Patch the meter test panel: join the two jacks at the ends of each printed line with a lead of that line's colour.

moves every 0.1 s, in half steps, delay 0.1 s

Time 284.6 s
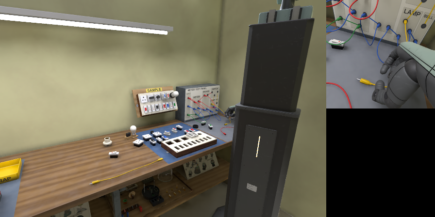C515 R647624621462591482450496587008t522537628i523576631m508552589r487548580e665586526

hold
R492506496
R475518489
R465532484
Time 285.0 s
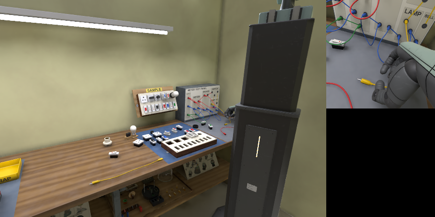C515 R646625621462591482450496587008t522537628i523576631m508552589r487548580e665586525

R469546481
R477550487
R488542493
R496526498
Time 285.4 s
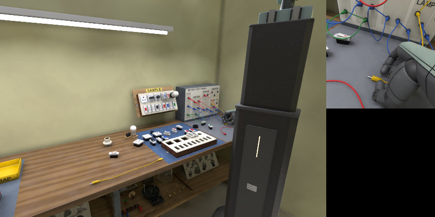C515 R640635618462591482450497586008t522537628i523576631m508552589r487548580e662588521

R500510500
Rt500500501
Rt500500501i500498500
Rt500503501i501495500
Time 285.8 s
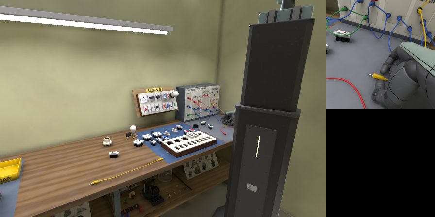C515 R640637618462591482450496587008t522537628i523576631m508552589r487548580e662588520

Rt500504501i501495500
Ri501495500
Ri500495500
Rt499502500i500495500
